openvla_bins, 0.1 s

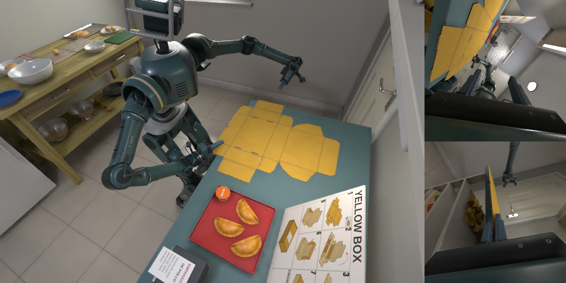R 43 8 1024, 79 -48 37, -7 -68 -73, 3. L 375 -308 1108, -51 67 -53, 20 -51 -84, 60. Base. Camera 755, -7 -68 -73

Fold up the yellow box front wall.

127 127 129 128 128 128 35 128 128 128 128 128 128 139 128 128 128
